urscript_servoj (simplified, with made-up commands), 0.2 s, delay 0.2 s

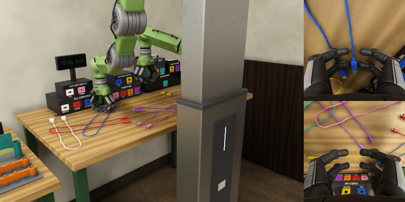R joints -18 -32 56 82 49 -134 -23, 381 -101 141, 0 0 -100, 0 100 0, 23, tips 18 -20 131, 18 20 130, -18 20 130, -18 -20 130. L joints -13 14 11 58 31 -100 -110, 510 97 0, 0 0 -100, 90 44 0, 22, tips 18 19 130, 18 -19 130, -18 -19 130, -18 19 130. Torso joints 841. Base. Camera -659 762 477, 72 -62 -31, -66 -75 -2
right: servoj([-0.3142, -0.5653, 0.9834, 1.4243, 0.8612, -2.3321, -0.3952])
right: rq_move(208)
right: set_thumb([0.018, -0.020, 0.131])
right: set_index([0.018, 0.020, 0.130])
right: set_middle([-0.018, 0.020, 0.130])
right: set_ring([-0.018, -0.020, 0.130])
left: servoj([-0.2290, 0.2377, 0.1933, 1.0144, 0.5368, -1.7424, -1.9239])
left: rq_move(211)
left: set_thumb([0.018, 0.019, 0.130])
left: set_index([0.018, -0.019, 0.130])
left: set_middle([-0.018, -0.019, 0.130])
left: set_ring([-0.018, 0.019, 0.130])
set_torso([0.841])
set_base([0.000, 0.000, 0.0000])

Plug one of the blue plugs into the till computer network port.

right: servoj([-0.3139, -0.5646, 0.9833, 1.4234, 0.8615, -2.3322, -0.3954])
right: set_ring([-0.018, -0.019, 0.131])
left: servoj([-0.2282, 0.2449, 0.1832, 1.0034, 0.5268, -1.7199, -1.9328])
left: rq_move(255)
left: set_thumb([0.018, 0.001, 0.121])
left: set_index([0.018, 0.007, 0.115])
left: set_middle([-0.018, 0.007, 0.115])
left: set_ring([-0.018, -0.007, 0.115])
